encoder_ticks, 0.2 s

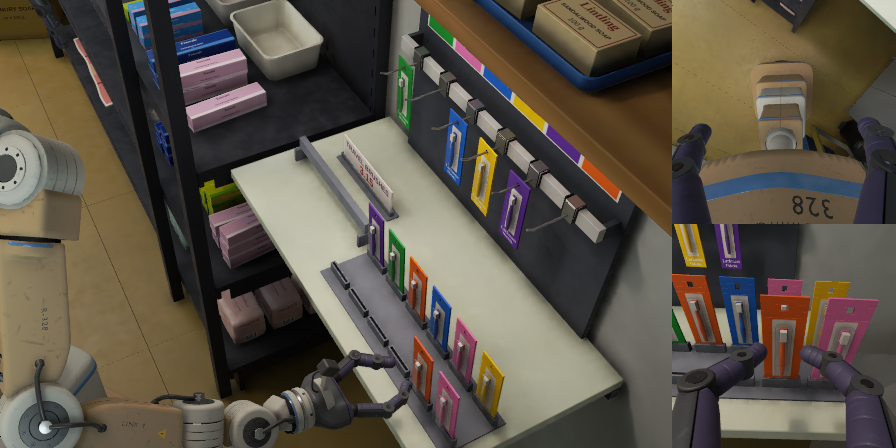R joints -48 18 45 92 2 15 134, 175 -715 107, 80 -58 -17, -58 -81 0, 29, tips 0 -23 147, 0 22 147. L joints 161 -15 -120 82 -35 73 -63, 283 -26 437, 0 0 -100, 0 -100 0, 126, tips 0 75 146, 0 -74 147. Torso joints 605. Base. Camera -442 -918 1124, 61 30 -73, 45 -89 1
1500,2251,2559,3092,2069,2218,3568,29,0,-23,147,0,22,147,3876,1881,682,2977,1648,2879,1326,126,0,75,146,0,-74,147,605,0,0,2048

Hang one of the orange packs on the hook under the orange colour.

1513,2263,2555,3075,2065,2213,3570,29,0,-23,146,0,22,146,3876,1880,681,2976,1648,2879,1326,126,0,75,146,0,-74,147,605,0,0,2048
